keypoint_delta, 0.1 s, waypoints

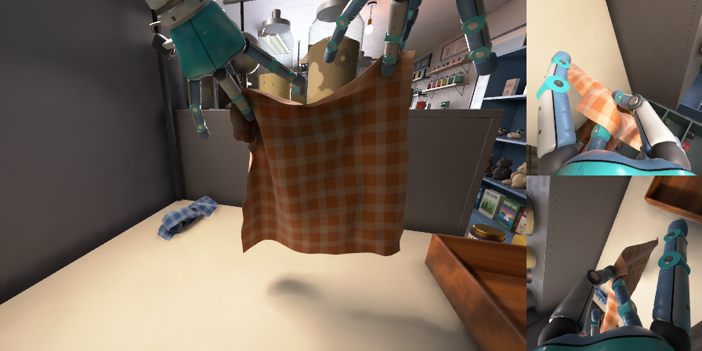R 152 -57 277, 20 80 57, -57 57 -60, 0, tips 0 -6 125, 85 0 118, 0 2 126, -76 0 122. L -24 -2 318, 41 75 53, -20 -49 85, 0, tips 0 5 125, 75 0 122, 0 -3 127, -83 0 119. Base. Head 17 17. Camera 315, 0 30 96, 100 0 0

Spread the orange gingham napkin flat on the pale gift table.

R491483504512498497510498499t500519488i500500500m500473484r500500500 L495535494534477498538475498t500482489i501500499m500528483r497500498 B499500500 E500504
